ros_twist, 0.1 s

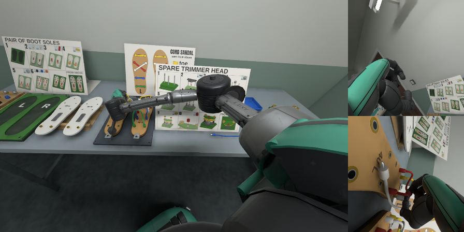R 662 -109 65, 48 -70 -53, 84 53 7, 0, tips 19 40 106, 20 52 109, 7 45 62, -10 44 55, -23 42 50. L 475 232 586, 76 0 -66, -66 0 -76, 15, tips 17 -25 107, 17 -68 108, 7 -43 75, -10 -40 66, -21 -39 60. Base. Head -30 38. Camera 126 -44 454, 60 -40 -70, -50 -86 6

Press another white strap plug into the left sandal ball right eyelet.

right_twist: {linear: {x: 0.000, y: 0.000, z: 0.000}, angular: {x: 0.00, y: 0.00, z: 0.00}}
right_gripper: {position: 0.000}
right_thumb: {thumb_x: 0.000, thumb_y: 0.000, thumb_z: 0.000}
right_index: {index_x: 0.000, index_y: 0.000, index_z: 0.000}
right_middle: {middle_x: 0.000, middle_y: 0.000, middle_z: 0.000}
right_ring: {ring_x: 0.000, ring_y: 0.000, ring_z: 0.000}
right_little: {little_x: 0.000, little_y: 0.000, little_z: 0.000}
left_twist: {linear: {x: 0.000, y: 0.000, z: 0.000}, angular: {x: 0.00, y: 0.00, z: 0.00}}
left_gripper: {position: 0.015}
left_thumb: {thumb_x: 0.000, thumb_y: 0.000, thumb_z: 0.000}
left_index: {index_x: 0.000, index_y: 0.000, index_z: 0.000}
left_middle: {middle_x: 0.000, middle_y: 0.000, middle_z: 0.000}
left_ring: {ring_x: 0.000, ring_y: 0.000, ring_z: 0.000}
left_little: {little_x: 0.000, little_y: 0.000, little_z: 0.000}
cmd_vel: {linear: {x: 0.000, y: 0.000}, angular: {z: 0.00}}
head: {pan: 0.00, tilt: 0.00}
